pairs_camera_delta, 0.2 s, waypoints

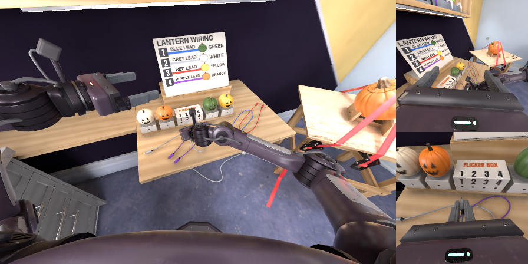R -58 -16 671, -36 -14 92, 89 -35 30, 11. L -152 -126 355, 70 -40 59, 70 57 -44, 110. Base. Camera 567, 0 -65 -76

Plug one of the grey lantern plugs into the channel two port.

R: position x=+12 y=-5 z=+15 rotation rx=-0.1 ry=+4.4 rz=+5.0 grip=-11 | L: position x=+0 y=+0 z=+0 rotation rx=+0.1 ry=+0.0 rz=+0.0
